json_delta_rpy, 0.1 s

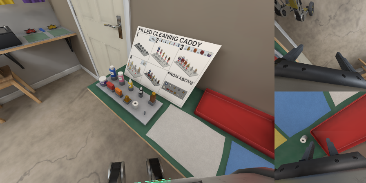R 164 -506 110, 2 -2 -100, 91 42 1, 40. L 273 419 205, 0 0 -100, 0 100 0, 110. Base. Head -5 48. Camera 118 -7 412, 67 -6 -74, -9 -100 0

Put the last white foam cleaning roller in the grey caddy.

{"right": {"position": {"x": -15.2, "y": -8.9, "z": -3.4}, "rotation": {"roll": 0.3, "pitch": 0.3, "yaw": -3.9}}}
